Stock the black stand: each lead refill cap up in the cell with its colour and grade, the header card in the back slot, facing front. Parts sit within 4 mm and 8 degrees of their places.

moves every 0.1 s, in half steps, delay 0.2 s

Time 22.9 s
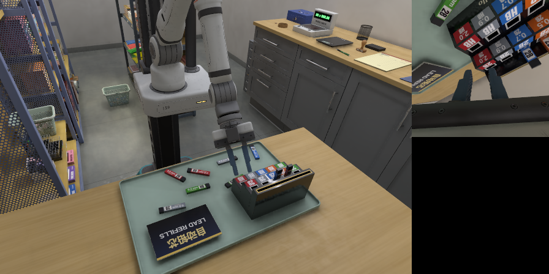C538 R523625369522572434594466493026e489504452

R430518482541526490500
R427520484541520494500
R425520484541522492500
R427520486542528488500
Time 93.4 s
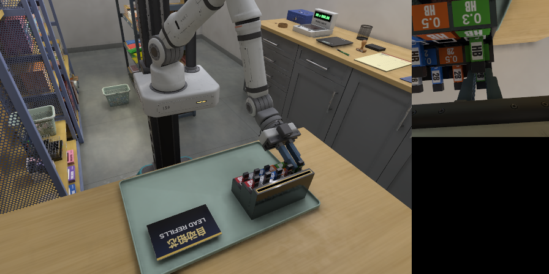C538 R567624376538537415591501541015e516519454

hold
R500498502500500500511
hold
R500498500
hold
R500494502
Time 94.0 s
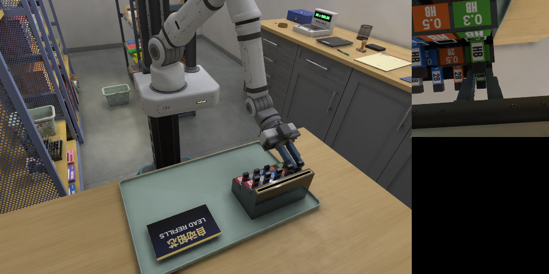C538 R567624376538537415591501541026e516518454

R495490510
R489482523502500500500
R480476540512498499500
R474474553524494501540
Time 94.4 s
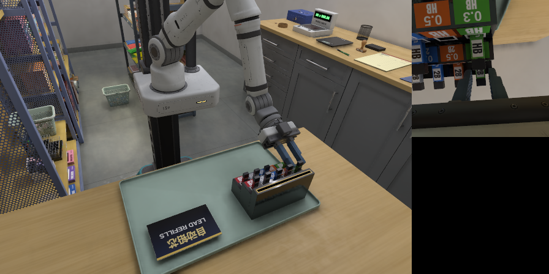C538 R566622378538538415591501541026e515516456

R474486551540490502540
R479504542550488505540
R480520532555490512540
R481524528553492516540
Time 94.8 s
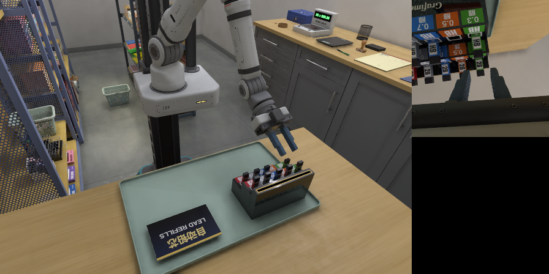C538 R561620388542558430589491545042e505505462

R481522526548496517536
R481524524546496519500
R483526522544496523500
R482530520544496525500
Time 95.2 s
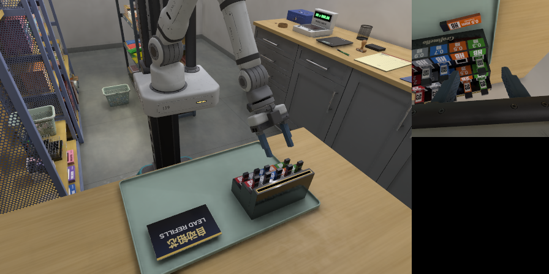C538 R557624393536582456588485544078e500503462

R480536520545498531500
R479540522544498537500
R478546518538498538500
R480548516530498536500
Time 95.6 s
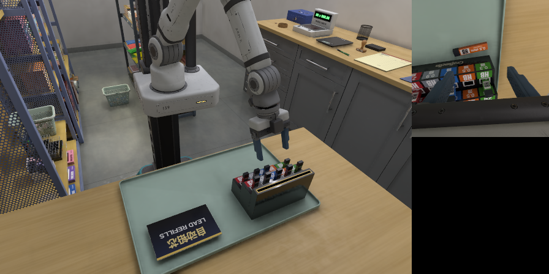C538 R553633398514598489590492542087e503508457

R487544511521498524500
R495534508513498513500
R498518504
R498506502502500502500
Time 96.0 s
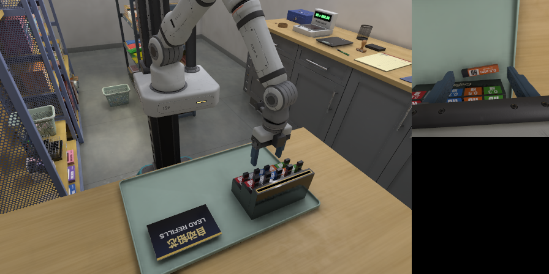C538 R551640400499600502590500543087e509516450

hold
hold
R500510498
R500520498
